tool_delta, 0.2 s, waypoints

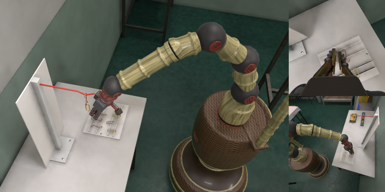R -166 1086 789, -35 92 17, 54 5 84, 8. Base. Camera 1138, 5 76 64, 100 -6 0

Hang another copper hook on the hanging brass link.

R499500504500500499501 B500500500
